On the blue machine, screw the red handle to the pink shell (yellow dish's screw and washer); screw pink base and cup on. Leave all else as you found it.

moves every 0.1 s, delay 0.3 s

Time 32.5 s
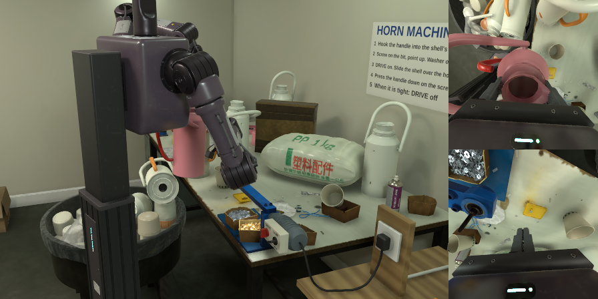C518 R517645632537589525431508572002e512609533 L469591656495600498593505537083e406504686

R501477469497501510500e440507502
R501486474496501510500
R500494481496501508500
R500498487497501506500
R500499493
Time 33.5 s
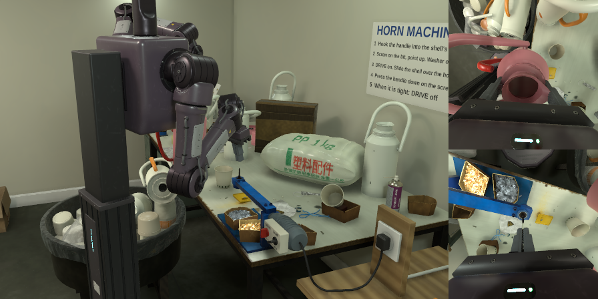C518 R516628611518597516435500576002e474615529 L469591656495600498593505537083e406504686

R500510500
R500508499
R499506499
R499505499
R500505498
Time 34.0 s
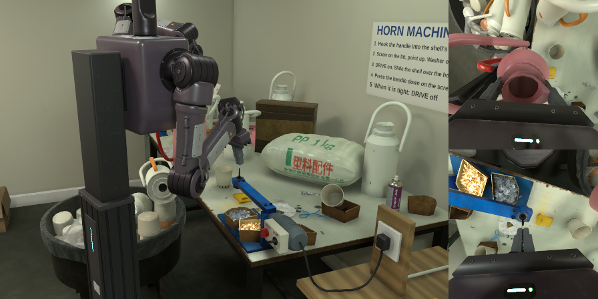C518 R517631611518597516434500575002e475615528 L469591656495600498593505537083e406504686

R500504498
R500502499
hold
hold
R500500499500500500517
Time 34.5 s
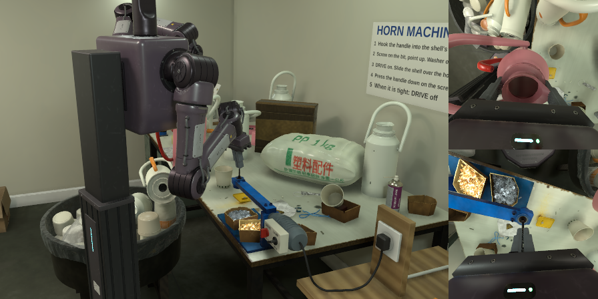C518 R516634611518597516434500575002e476615526 L469591656495600498593505537083e406504686

hold
hold
hold
hold
hold
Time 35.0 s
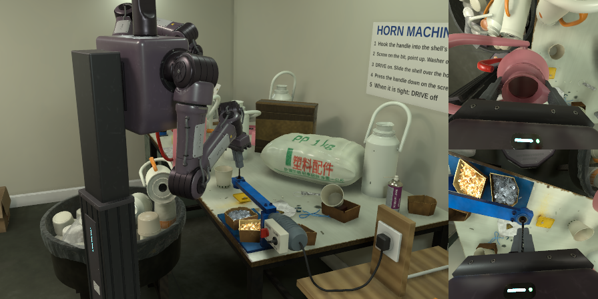C518 R516634611518597516434500575005e476615526 L469591656495600498593505537083e406504686

R499496499
R499491499
R501487504501501499500
R504485510503502497500
R507493519504504494500
R511509528505508492500
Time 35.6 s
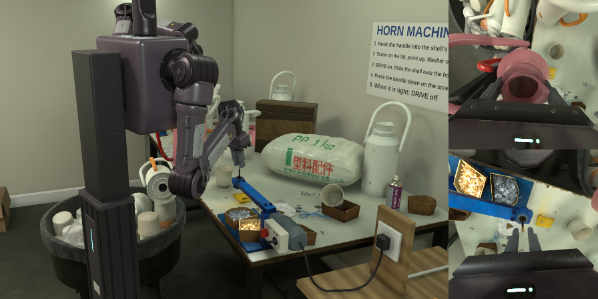C518 R516632611518597516434500575019e476615527 L469591656495600498593505537083e406504686

R512523532504510493500
R510532531502511496500
R507537530501510499500
R505540529500509502500
R503541528500507503500
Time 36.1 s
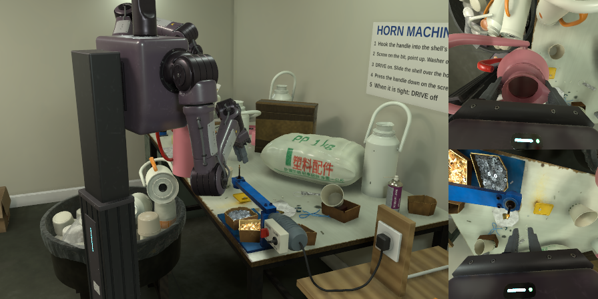C518 R521634623530593519443502582019e493615531 L469591656495600498593505537083e406504686

R501541527500505504500
R501541524500504506500
R500539520499504507500
R499531514499503506500
R497520508499502505500
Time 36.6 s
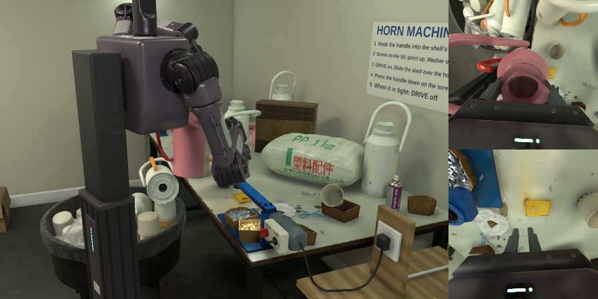C518 R524656640531594513456502590019e505611543 L469591656495600498593505537083e406504686

R498511504
R499504501
hold
hold
hold
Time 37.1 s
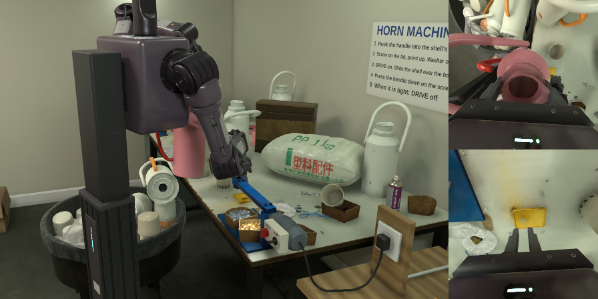C518 R524671647523597509461500592019e503610552 L469591656495600498593505537083e406504686

R500505499
R500510499
R500513500500501501500
R500513499
R500512499
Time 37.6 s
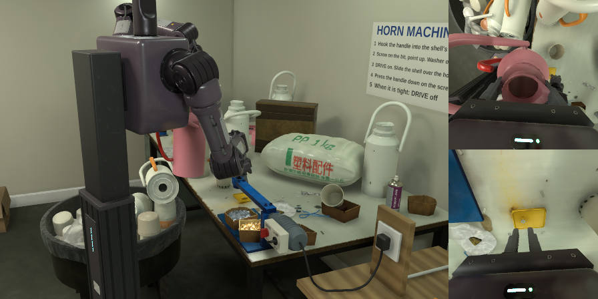C518 R524672647523597509461500592019e503610552 L469591656495600498593505537083e406504686

R500511499
R500509499
R500507499
R500504499
hold
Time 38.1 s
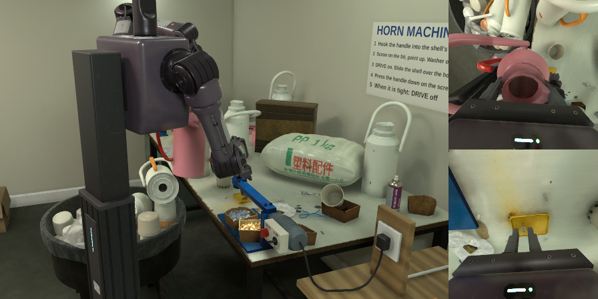C518 R524679647522597509462500592019e504609554 L469591656495600498593505537083e406504686

hold
R500499498500500500495
hold
R500499499501500500495
R500499499
hold
R500499499500500500496
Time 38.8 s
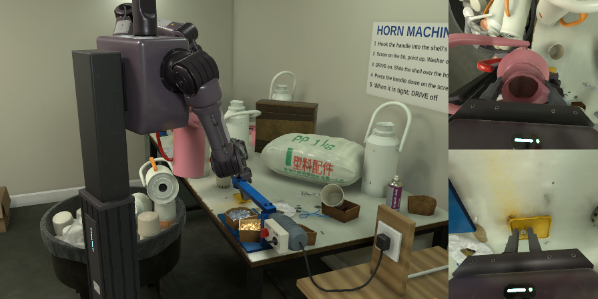C518 R524681647522597509462500592019e504609554 L469591656495600498593505537083e406504686

hold
R500499499500500500496
hold
hold
R499499499500500500497
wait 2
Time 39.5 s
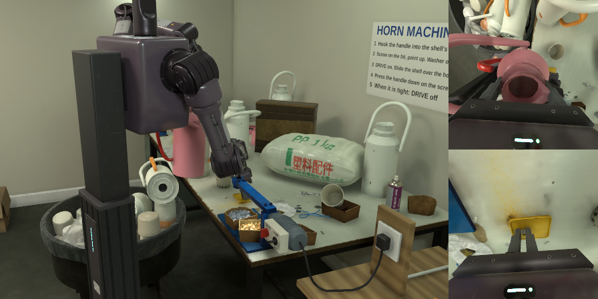C518 R524681647522597509462500592010e504609554 L469591656495600498593505537083e406504686

hold
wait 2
R500493499
R500485498500500499500
R499474493501499498500
R498466487501499496500
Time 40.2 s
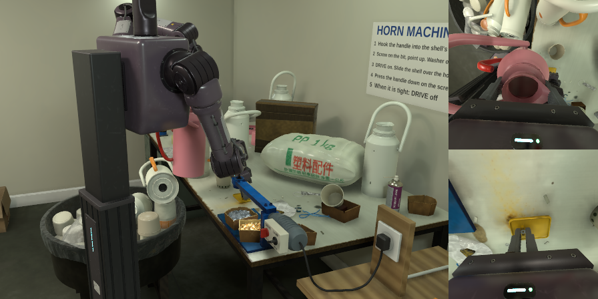C518 R524681647522597509462500592009e504609554 L469591656495600498593505537083e406504686

R497460479501498494500
R496456473501497494500
R495455470500497495500
R494455470500496496500
R494456470500494498500e484506479
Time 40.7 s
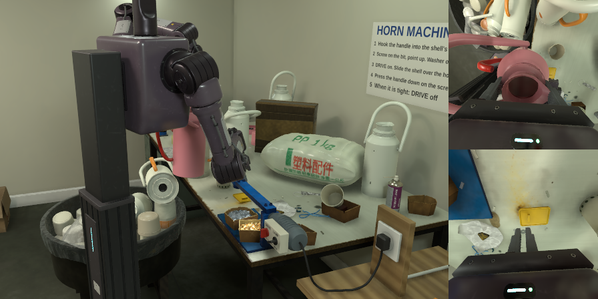C518 R523664641528595512459501591009e505611546 L469591656495600498593505537083e406504686

R495456469500492500500e473507481
R494458469501490501500e462507483
R494461468501488503500e454506487
R494472469498489505500e452504495
R493483472496491505500e457501502
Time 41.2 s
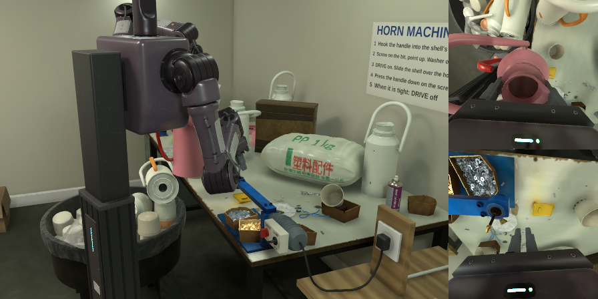C518 R520639625530594517449501586009e498614532 L469591656495600498593505537083e406504686

R494492479496493505500e469499505
R496498486496496504500e482499505
R498500493497498502500
hold
hold
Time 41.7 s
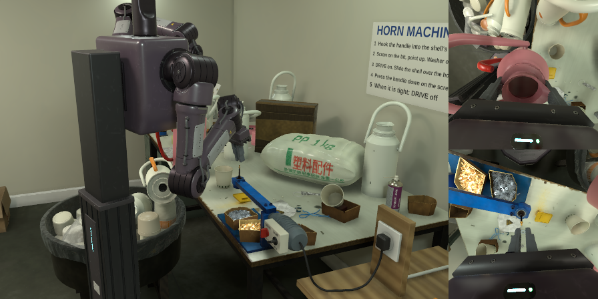C518 R516628612519597518435499576009e476615529 L469591656495600498593505537083e406504686

hold
R500503499
R500506499
R500507500
R500506500
R500504499
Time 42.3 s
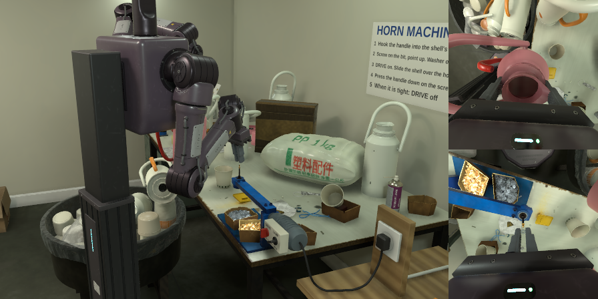C518 R516629611518597516434500575009e474615529 L469591656495600498593505537083e406504686

R500503498
R500503498
R500504499
R499503499
R499502499
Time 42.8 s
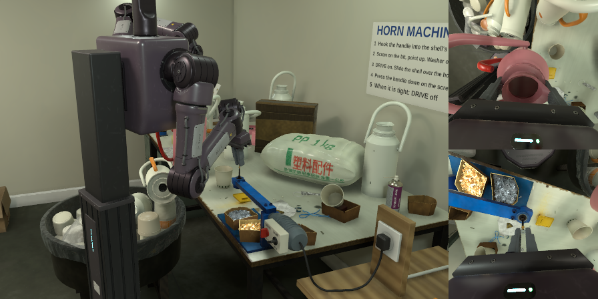C518 R516632611518597516434500575009e475615528 L469591656495600498593505537083e406504686

R500502499
R500502498
hold
hold
hold
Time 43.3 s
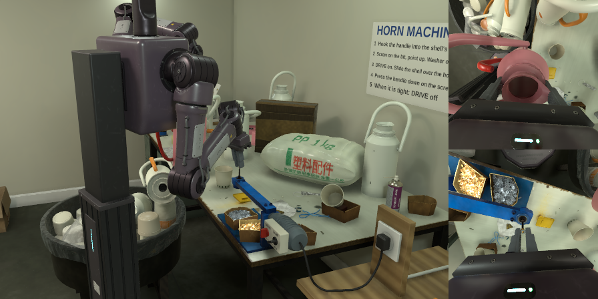C518 R516634611518597516434500575009e475615527 L469591656495600498593505537083e406504686

R500500499501500499511
hold
hold
hold
hold
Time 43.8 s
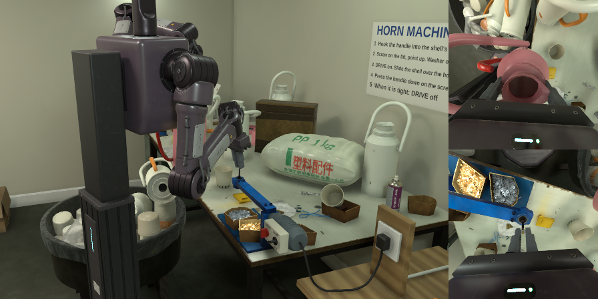C518 R516634611519597516434500575009e476615526 L469591656495600498593505537083e406504686

hold
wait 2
R500493499 L499500499500498501500
R498487499 L498502499499496503500
R494492493500502501500 L496506499498493505500
R488503486500503501500 L494509499497489507500
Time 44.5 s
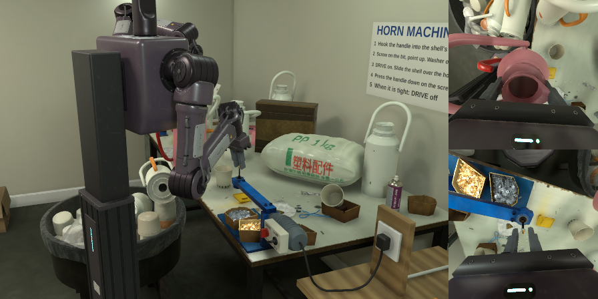C518 R516634611519597516434500575020e476615525 L469591656495600498593505537083e406504686

R483519478501503501500 L493510498496486508500
R482533472502504502500 L492510497495486508500
R485539468504505501500 L492511497494485508500
R491539467505506500500 L492511497494485508500
R498535467505506500500 L493509497494487507500
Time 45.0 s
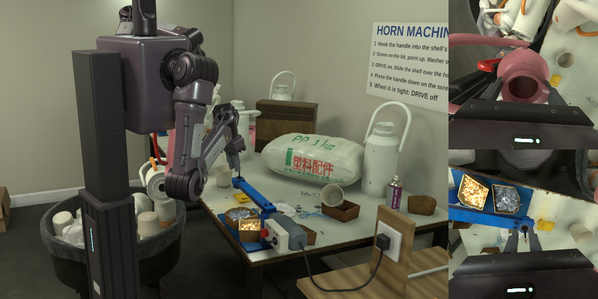C518 R511637604518597516437498578020e474614519 L466596657485598490583518553083e409506687

R502530469505505499500 L495508497494488507500e502506503
R505526467505505498500 L494508497494488507500e500507504
R510522461504506497500e559447466 L494508497493487506500e499510504
R513517456503507496503e546446475 L494509497492487506500e496511504
R513512451503507493500e537450482 L493509497491487506500
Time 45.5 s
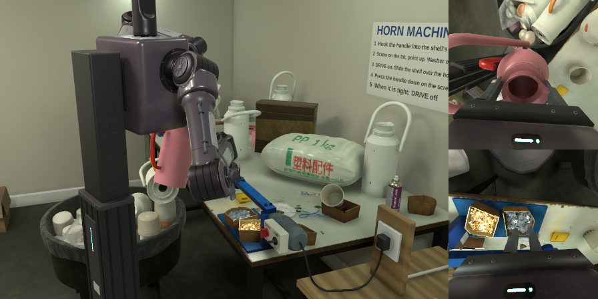C518 R508656587520595523446491584020e492599488 L462602655476593474563536569083e410511690

R514506448503507491500 L493508497491486506500
R514500446503506490500 L494508498490485506500
R512495447503505489500 L495507498489486505500
R511490448503505488500 L496507498489486504500
R510485448502505487500 L497507499489486503500
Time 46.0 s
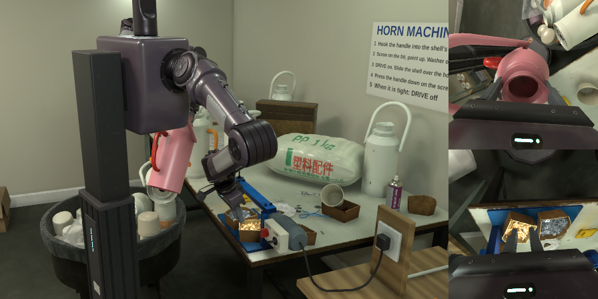C518 R516663562534591526456491589023e517571475 L460607654476585453539553576083e407518692

R508481449502504486500 L497507499489486503500
R507478451502504487500 L497507500489487503500
R508478456501503488500 L498506501489487502500
R508480464500502490500 L499505501488486501500e483519500
R505486475500502493500 L499505502488486501500
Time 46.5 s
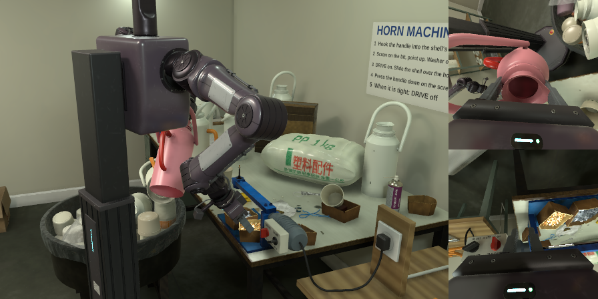C518 R521655534555579527461496592023e521556471 L458612654486571431514570570083e400526694

R502492485501502495500 L499505503488486500500
L499505504489486499500e481518497
R499499498 L499505504489485499500e480516495
L499504505489485499500
L500504506490485498500
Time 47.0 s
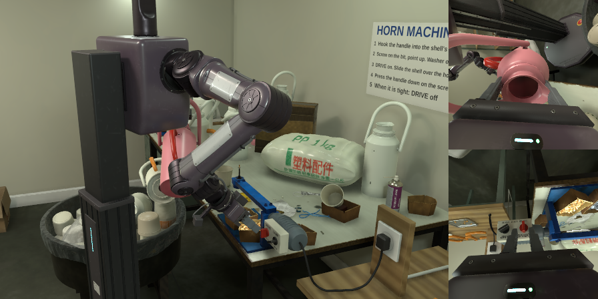C518 R524648519566571526464499593023e523550471 L458615655506554416497584554083e392535693

R500500500 L499504508490485497500
L499503509491485497500
L499503509492484497500
L498504510493484496500
L496503512494483496500
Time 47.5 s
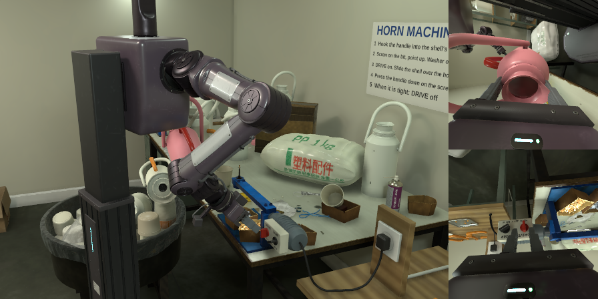C518 R524647519566571526464500593023e523551471 L458618659533537413487593535083e380542689

L495503513496483497500
L494502513498484499500
L494501511499487500500
L495500507499491499500
L498500503500495499500
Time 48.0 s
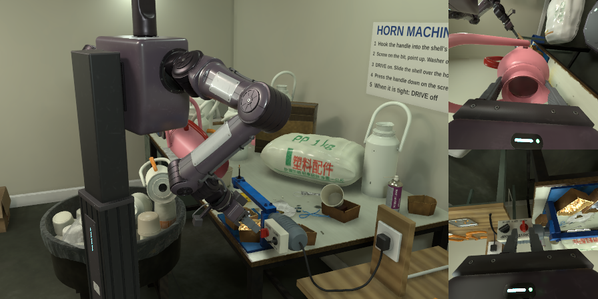C518 R524647520566571526464500593023e523551471 L456621666561527425483596521083e367544682

L499500501
L499499499499500499500
hold
hold
hold
